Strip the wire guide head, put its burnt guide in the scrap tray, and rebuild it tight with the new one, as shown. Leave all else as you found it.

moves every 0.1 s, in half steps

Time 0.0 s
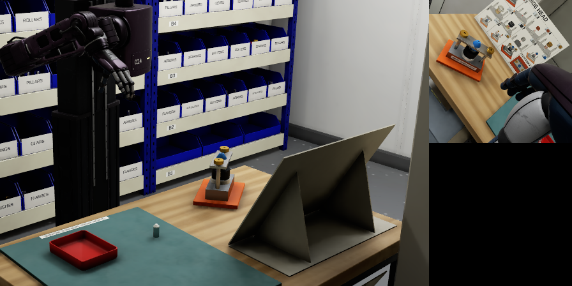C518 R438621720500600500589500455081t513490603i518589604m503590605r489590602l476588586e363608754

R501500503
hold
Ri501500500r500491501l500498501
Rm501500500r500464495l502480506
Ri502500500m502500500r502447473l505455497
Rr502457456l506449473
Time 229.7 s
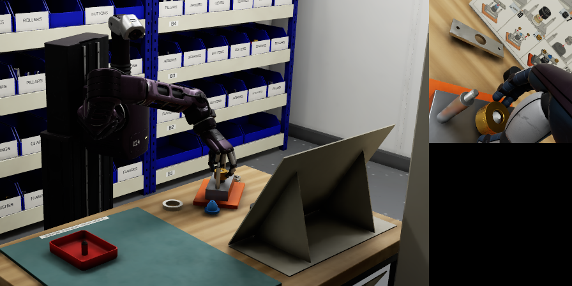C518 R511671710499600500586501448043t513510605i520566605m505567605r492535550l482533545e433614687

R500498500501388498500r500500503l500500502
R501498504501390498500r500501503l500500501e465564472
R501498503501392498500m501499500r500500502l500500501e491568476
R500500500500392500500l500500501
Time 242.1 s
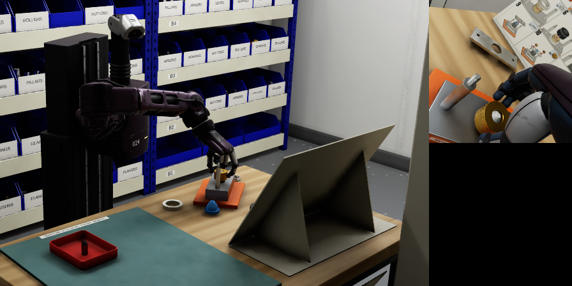C518 R510671709499600500596500471041t512513604i520566605m505566605r492534553l482533548e431618685

R499498502500390500500r500500502l501500501
R501498503501392498500r500500502l500500501e482556479
R503498503503394499500l500500501
R502500501502394501500l500500501
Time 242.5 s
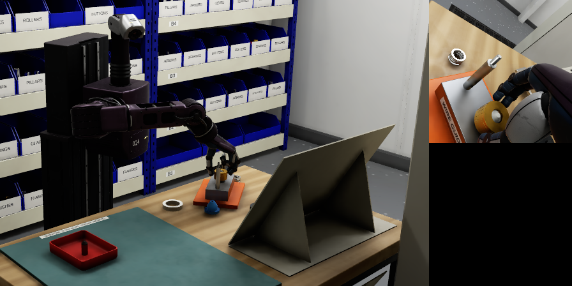C518 R510671709500600499589501545040t512513604i520566605m506566605r492534555l482532549e426630680

R501498503500390500500l500500501
R501498504501406498500
R501500504503450499500
R499500504500484500500
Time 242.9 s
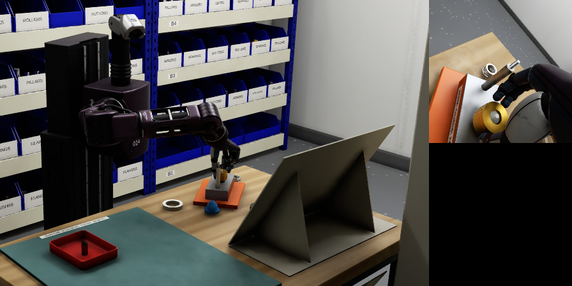C518 R511671709500600500555499583040t512513604i520566605m506566605r492534555l482532550e435634680

hold
hold
hold
R501500503500502500500t500505500i500495500m500495500
hold
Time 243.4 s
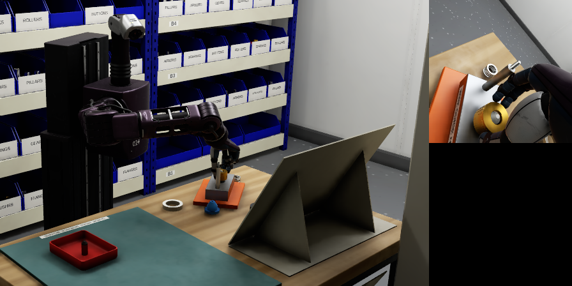C518 R511671709500600500555500583036t512515604i520563605m506563605r492534555l482532550e435634680

R499498502500504500500t500505500i500495500m500495500
R499498502500506500500t500499500i500495500m500495500
R499498502500514500500m500495500e487492500
R499500502500528500500t501503500i499500500m500499500
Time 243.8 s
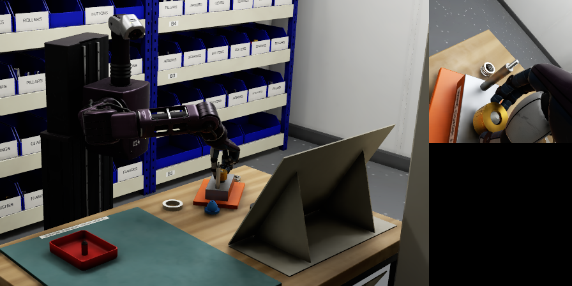C518 R511671709500600500562500579032t512514605i521559605m506559606r492534555l482532550e434633680

R498500499498562499500t501511498i499497499m499497498r500500499l501501499
R498500499500592500500t502517497i499494499m499495498r500500497l501500498
R499498502500606500500i499492498m500493497l501500498e461470504
R499498504501606498500t502515497i499491498m500492497l500500498
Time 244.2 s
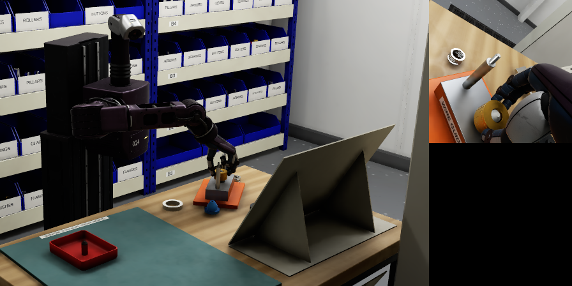C518 R511671709499600500596501527029t512518604i520560605m505560605r492534553l483533548e426630680

R501498504501606498500t502514497r500500498l500500498
R499498502500606500500r500500498e523456518
R499498502500610500500r500500498l501501498
R501498503498612499500e565438539
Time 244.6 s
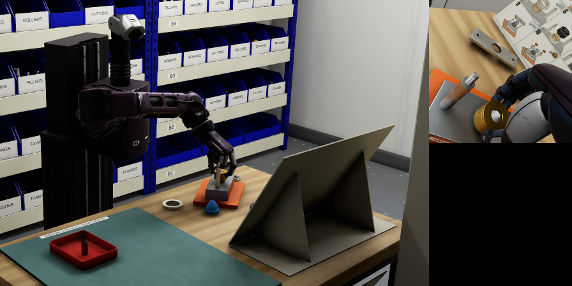C518 R510671709500600501588500452029t511518604i520559605m505559605r492534551l483533545e430621683

R501498504498612499500r500500498l500500498e578412564
R499498504497612501500e583392593
R499498502497584501500e561416583
R499496502497540501500t504515497m500492498r500501498l500501499
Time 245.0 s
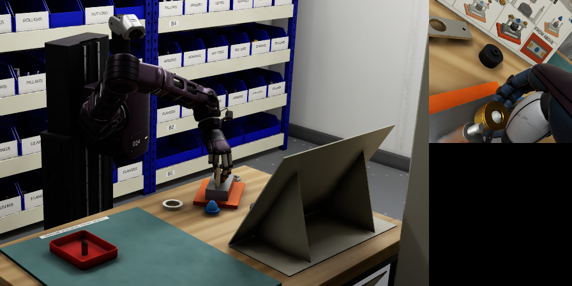C518 R511671709501600500540500408029t510518604i520559605m505559605r492534549l482533544e445603698

hold
Rt505514497m500493498
Rt503510498i499494499m499495499r499501499l500501499
hold
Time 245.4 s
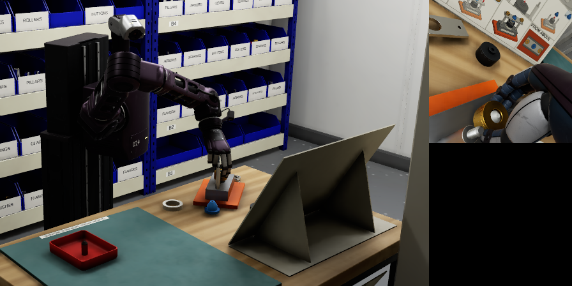C518 R510671709500600500539500408029t512517604i520559605m505559605r492535547l482535543e446602700

hold
Rm500495498r500501500
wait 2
Rt501507499i499496499m500497499e498492506
R501496503500496500500t500502500i500499500m500499500
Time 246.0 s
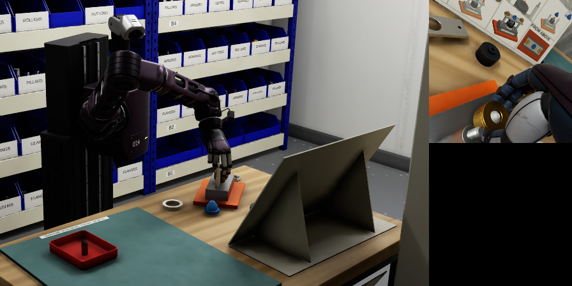C518 R510671709500600500539500408030t512517604i520559605m505559605r491536547l482535542e446602700

R501496504500486500500t500498500i500502500m500502500
R499498502500470500500t500497500i500504500m500504500e475504485
R499500502500438500500t500495500i500505500m500505500
R501500504500406500500t500497500i500504500m500504500r500499500e427570423
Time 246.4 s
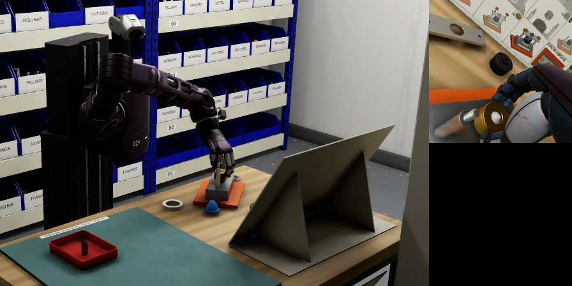C518 R511671709500600500567500425039t512513605i520564606m505564605r491536547l482535542e441603697

R501500504500390500500t501499500r500500501l500499501e423614407
R498500499500386500500r500497503l500498504
R500498500501388498500r500499505l500499503
R501498504501392498500l501499505e465562472
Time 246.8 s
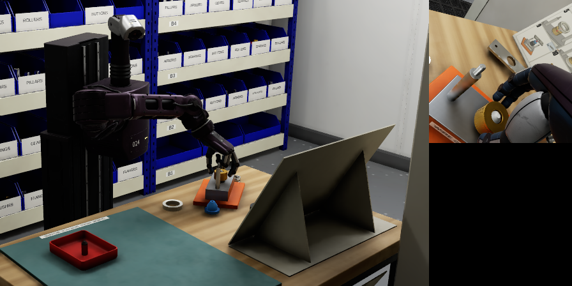C518 R511671709500600500600500496040t512513605i520566606m505565605r492534551l482533546e427622683

R501498503501394498500r500500502
R500500500500396500500r500500502l501500503
R499500502500392500500
R501500504502390501500r500500502l500500501
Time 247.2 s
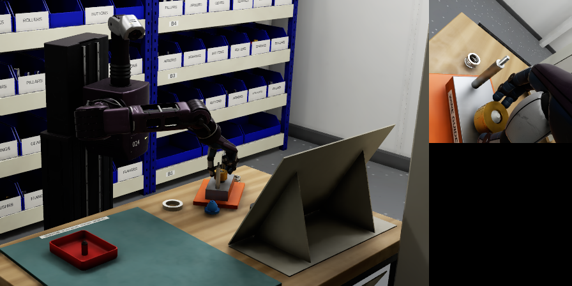C518 R510671709500600499575501566040t512513605i520566606m505565605r492534554l482533549e429631680

R501498504503420499500r500500502l500500501
R501500504501462498500
hold
hold
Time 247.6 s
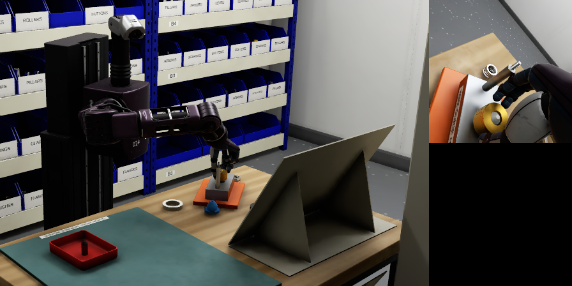C518 R510671710501600500555500584040t512513605i520566606m505565605r492534555l482533550e435633680

R499498502
hold
hold
R499500502
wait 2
R499500502t500503500i500497500m500498500
Rt500505500i500494500m500495500
R499500502500502500500t500505500
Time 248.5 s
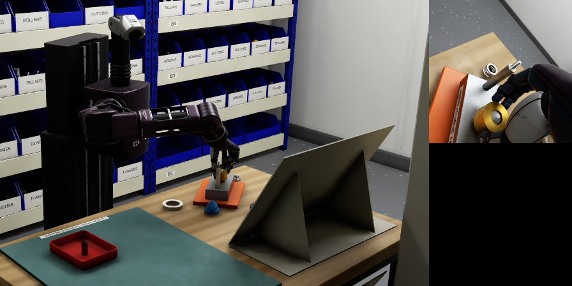C518 R510671709501600500555500583034t513515605i520561606m505562605r492534555l482533550e435633680

R499498502500506500500t500501500i500494500m500495500
R499498502500514500500t500499500i500494500m500495500
R499498502500528500500i500499500m500495500e479488499
R500500500499562502500t501508499i499497499m500498499
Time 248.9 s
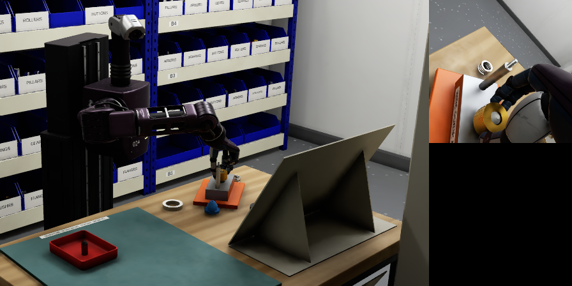C518 R511671709500600500568500574032t512514605i521559606m505559606r492534555l482533550e433632680

R498500499500594500500t501515497i499495498m500496498r500500498l500500498
R497500501500606500500t502518496i499491497m500492496
R499498502501606498500r500500498l501500498
R499498502500604500500t503514497i498490498m500490497r500500498l501500498
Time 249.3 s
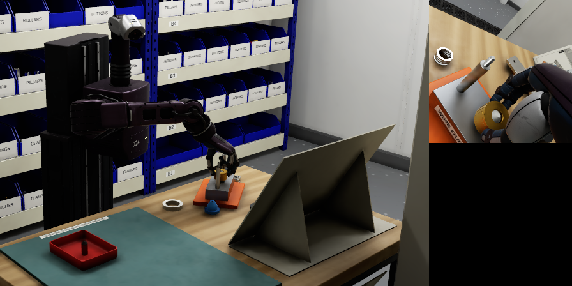C518 R511671709500600500600500509028t512518604i521559605m505560605r492534553l482533548e426627680

R499498502500606500500m500491497r500500498
R499498502498610499500r500500498l500500498
R499498502498612499500e564440536
R499498502498614499500r500500498l500500498e576412563
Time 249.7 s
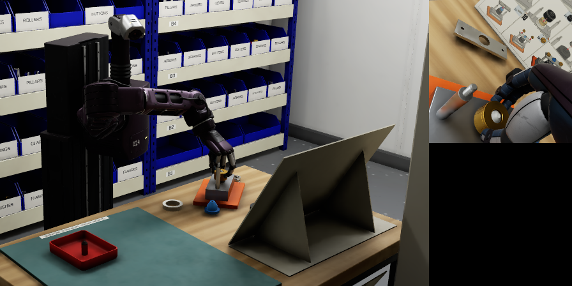C518 R511671709500600501577501436029t512518604i520559605m505559605r492534551l482533546e434618685

R499498502498614499500e583392593
R497498501498584499500e559418581
R497496501498540499500r500501498l500501498
hold
